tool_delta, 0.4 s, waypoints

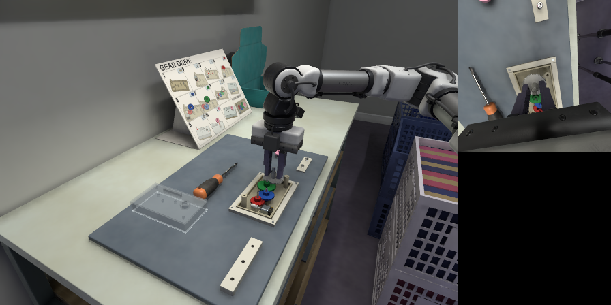R 108 356 572, -1 100 0, 87 0 -49, 20. Camera 418, 0 47 88, 100 0 0

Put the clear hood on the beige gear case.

R497497471500501504500
